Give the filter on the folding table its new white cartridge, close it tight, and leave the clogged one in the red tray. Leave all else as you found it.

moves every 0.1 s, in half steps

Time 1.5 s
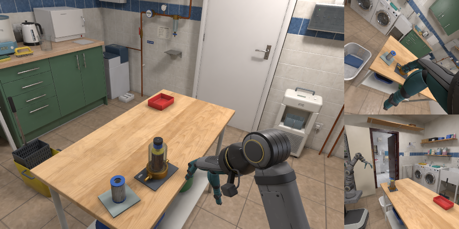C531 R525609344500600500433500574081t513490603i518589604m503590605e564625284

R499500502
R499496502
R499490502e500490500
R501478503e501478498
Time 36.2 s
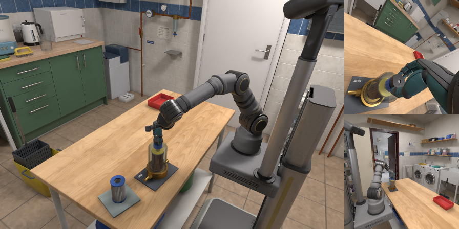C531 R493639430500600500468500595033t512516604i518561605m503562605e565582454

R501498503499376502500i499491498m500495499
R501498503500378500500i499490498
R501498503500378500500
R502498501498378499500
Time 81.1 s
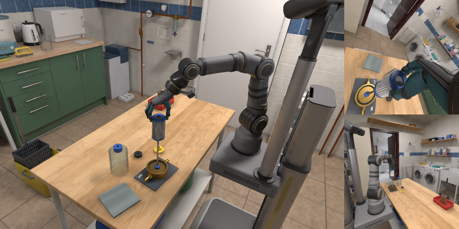C531 R493613430500600500404500473046t513510605i518569605m503568605e591569468

R500528504
R500540504
R501558503
R499574502
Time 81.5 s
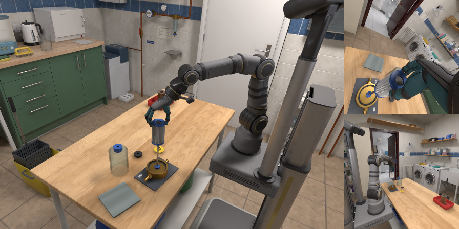C531 R493620431500600499403500474046t513510605i518569605m503568605e591569468

R499586502
R501592503
R501592503
R501588503
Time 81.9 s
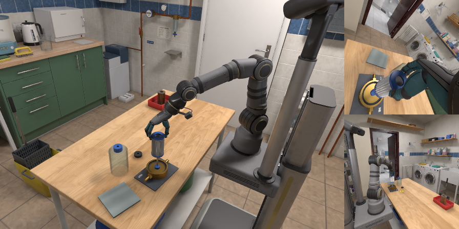C531 R493637430500600499403500474046t513510605i518569605m503568605e588569467

R501578503
R501568503
R501554503
R501540503
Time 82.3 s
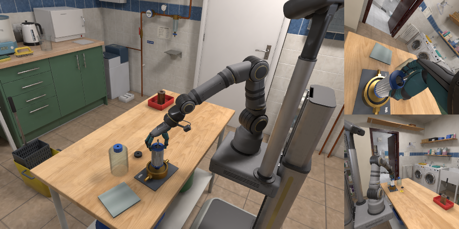C531 R493650431500600499403500474046t513510605i518569605m503568605e584570465

R499526502
R499516502
R499510502
R501508503
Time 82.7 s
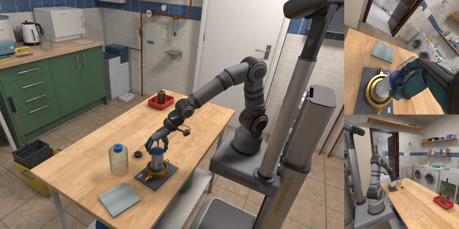C531 R493654431500600499403500474046t513510605i518569605m503568605e583571464

hold
hold
hold
R500498500500502500500t501513498i500492499m500495499
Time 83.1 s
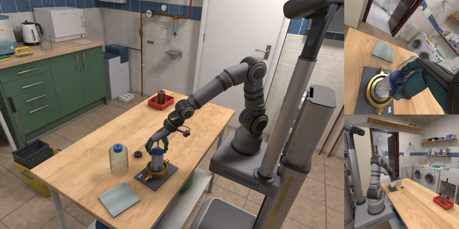C531 R493655431500600499403500474046t513510605i518569605m503568605e582571464

R500498500500506500500t500505500i500497500m500498500
R499498502500510500500t500499500i500501500m500501500
R501498503500510500500t500499500i500502500m500502500
R501494503t500499500i500502500m500502500
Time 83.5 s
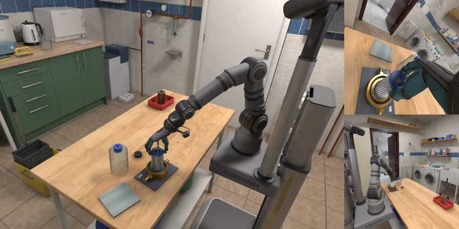C531 R493655430500600499402500479050t513508605i518571605m503570606e583571464

R501486503t500498500i500502500m500502500
R501474503t500494500i500505500m500506500
R501462503500498500500t500492500i500507500m500508500
R499448502
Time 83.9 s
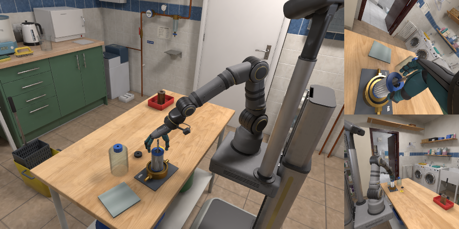C531 R493650430500600499402500479062t513502605i518577606m503577606e584571464

R499436502500498500500
R499422502
R500416509500498500500
R500436542
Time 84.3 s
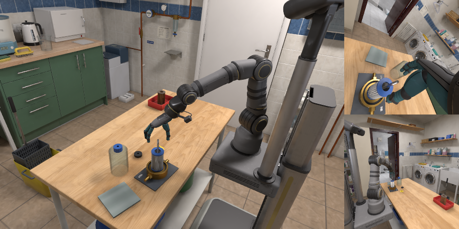C531 R493636431500600499402500478067t513499605i518579606m503579606e588569466

R501470582
R498512610501498498500
R498540616
R498562610500498500500
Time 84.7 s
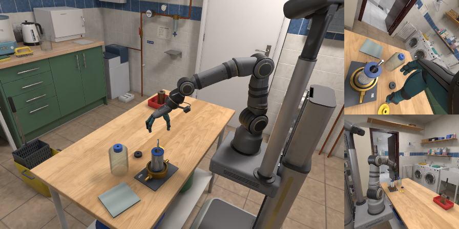C531 R492639449500600499403500477067t513499605i518579606m503579606e591569470

R500576602
R501588591502498501500
R500596580
R498598564
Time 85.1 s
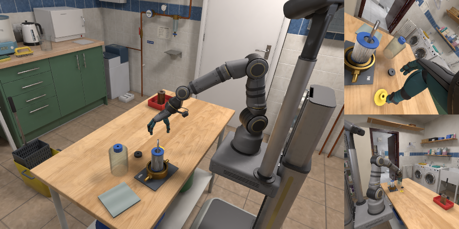C531 R492655465500600500403500476067t513499605i518579606m503579606e587569471

R500596547500498500500e446516501
R501584529
R501568516
R500548509502498501500
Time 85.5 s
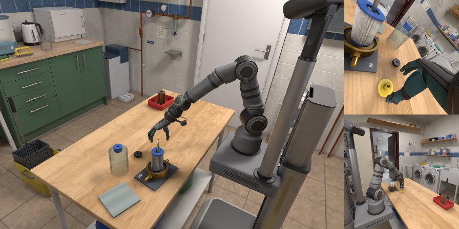C531 R492669470500600499403500475067t513499605i518579606m503579606e578572472

R500532504
hold
R500506500
hold
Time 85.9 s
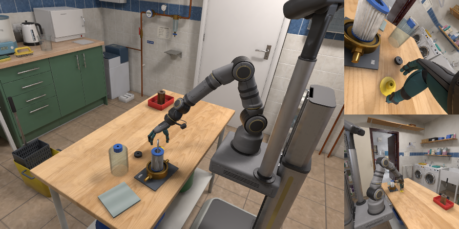C531 R492672470500600500403500474067t513499605i518579606m503579606e575573473

hold
hold
R499514502t500501500i500498500m500498500
R500530500t500507500i500492500m500492500
R502540501t500511500i500489500m500488500
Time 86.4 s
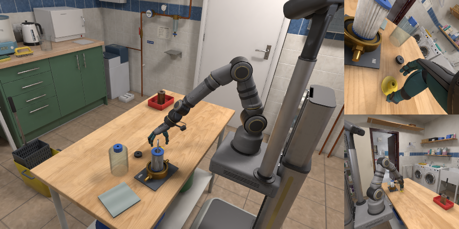C531 R492676470500600500403500474059t513503605i518574606m503574606e573574473

R502538501t500510500i500489500m500488500
R501528503t500510500i500489500m500488500
R499516502t500510500i500488500m500487500
Rt499510500i500487500m500487500
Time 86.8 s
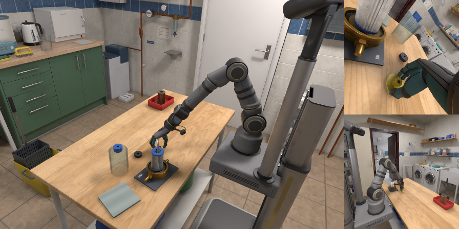C531 R492681470500600500403500474032t513515605i518560606m503559606e570576476

Rt499510500i500487500m500488500
Rt500511499i500493499m500494499
Rt500505499
Rt501505498i499495498m500497498
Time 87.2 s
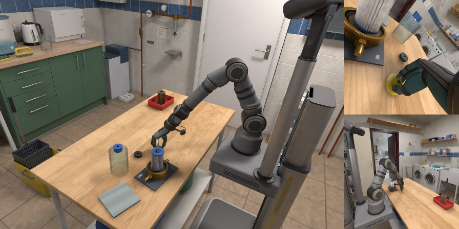C531 R492681470500600500403500474017t513522605i518552605m503551605e570576476

Rt501509497i499491497m500495498
Rt501512496i499489497m500494498
Rt501513497i500491497m501496499
R500488500i500491497
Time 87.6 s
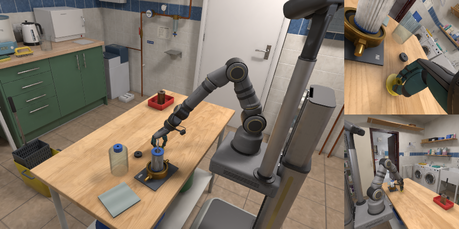C531 R492681470500600500403500474014t513523604i518550605m503549605e570576476

R500474500
R502458501t500508498i499494498m500498499
R502448501
R500434496
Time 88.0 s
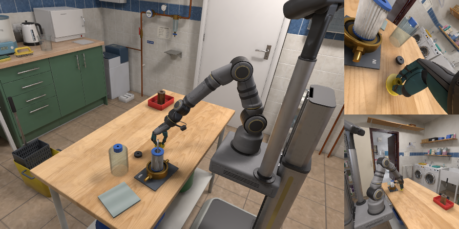C531 R492673470500600500403500474015t512522604i518550605m504549605e574574474

R499422488t501509498
R500408476
R500400467
R500396453
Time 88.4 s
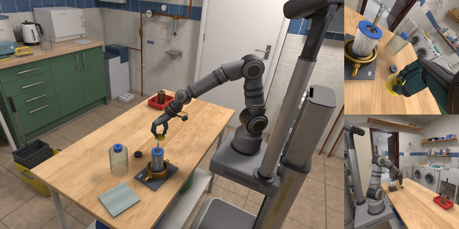C531 R492656465500600500403500474015t512522604i517550605m504549605e583570471

R501398443
R501406429
R500412420
R501422414t501510498i500493498
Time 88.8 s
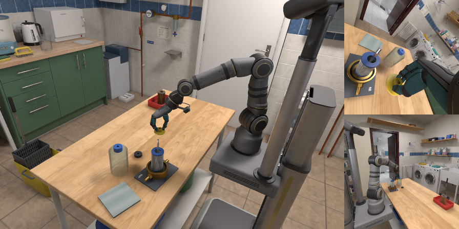C531 R493641454500600500403500474015t512522604i517550605m504549605e591569470

R502432412
R502450417
R500464425t501511497i499492497m500497499
R500480436t501509497
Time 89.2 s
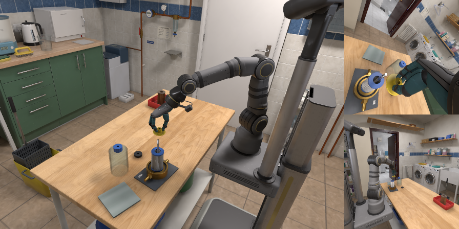C531 R493631437500600500403500474015t512523604i518550605m503549605e591569469

R500492449t501508498i500493498m500498499
R500502467
R500508482i500494498
R499508493
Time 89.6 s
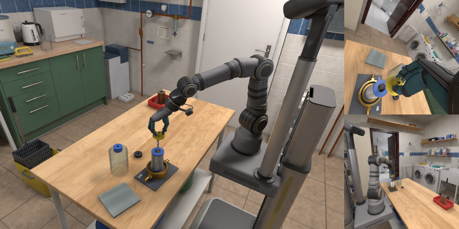C531 R493631431500600500403500474015t512522604i518550605m503549605e590569467

R500506500
hold
hold
hold
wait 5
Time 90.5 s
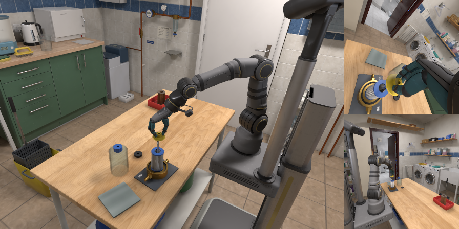C531 R493632430500600500403500474015t512522604i518550605m503549605e589569467

R498502504497500501500
R494506504
R494508504495500502500
R495506502
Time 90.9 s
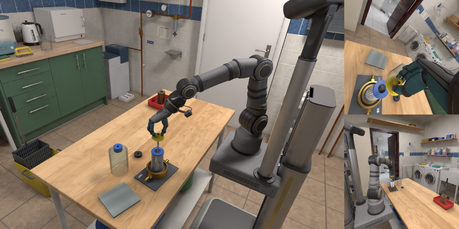C531 R492633431499600498403499474015t513522604i518550605m503549605e589569467

R499504502
R499504502
R502504501
R501504503
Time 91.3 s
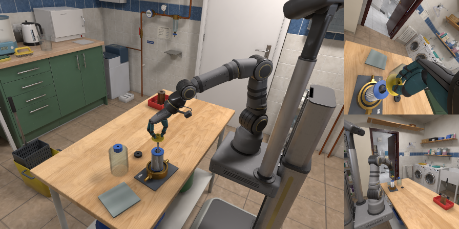C531 R492634431499600498403499474015t513522604i518550605m503549605e589569467

R501506503
R499506502
R499506502
hold
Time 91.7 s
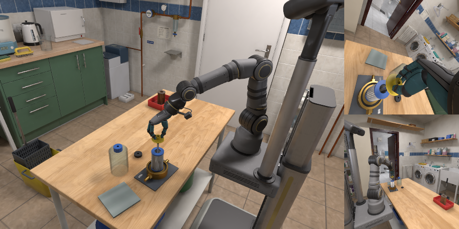C531 R492635430499600498403498474015t513522604i518550605m503549605e589569467

hold
hold
R499510502
R499522502
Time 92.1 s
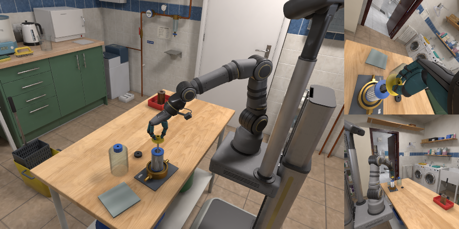C531 R492636430499600498403499474015t513522604i518550605m503549605e589569467

R499536502
R499542502
R499544502
R499544502
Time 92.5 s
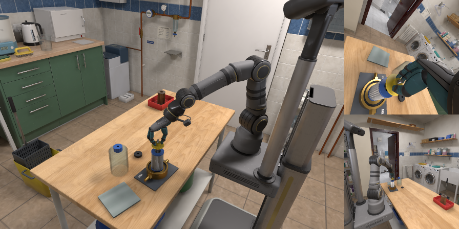C531 R492643430499600498403499474015t513522604i518550605m503549605e587570466

R499538502
R499530502
R499520502
R499512502
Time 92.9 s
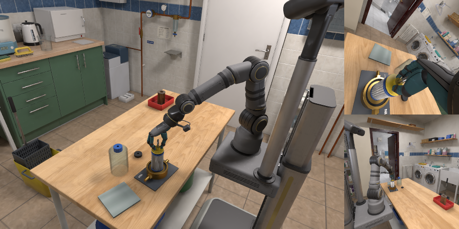C531 R492649430499600498403499474015t513522604i518550605m503549605e585571465

hold
hold
Rt500511497i499493498m500499500
Rt501512497i499492497m500498500
Rt501511498i499493498m500499500
